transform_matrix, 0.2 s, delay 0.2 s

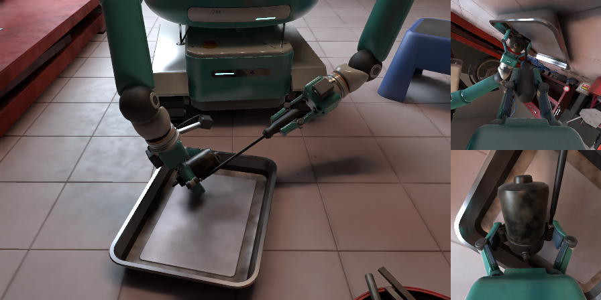R 549 -145 30, -13 37 -92, 94 33 0, 85. L 513 61 145, 31 -85 -42, 77 49 -41, 22. Camera 1184 -122 566, -81 7 -58, 9 100 0
right matrix: -0.308 0.943 -0.130 0.549 0.868 0.334 0.368 -0.145 0.391 0.001 -0.921 0.030; gripper: 0.085
left matrix: -0.553 0.772 0.315 0.513 0.196 0.488 -0.851 0.061 -0.810 -0.408 -0.421 0.145; gripper: 0.022

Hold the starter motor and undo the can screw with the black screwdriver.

right matrix: -0.313 0.941 -0.132 0.549 0.864 0.340 0.372 -0.144 0.395 0.002 -0.919 0.033; gripper: 0.075
left matrix: -0.947 0.083 0.311 0.513 -0.239 0.469 -0.850 0.059 -0.216 -0.879 -0.424 0.145; gripper: 0.000
